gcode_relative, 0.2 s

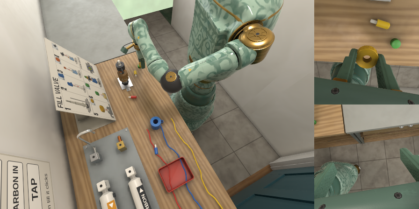R 305 -379 294, 42 10 -90, 30 -95 4, 110. L 443 -9 104, 0 0 -100, 5 -100 0, 33. Base. Camera 497 585 725, -11 -46 -88, -97 22 1

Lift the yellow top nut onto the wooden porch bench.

T2 G91 G1 X-9.2 Y-2.2 Z-33.8 A-0.1 B-0.1 C-7.3 S0.0
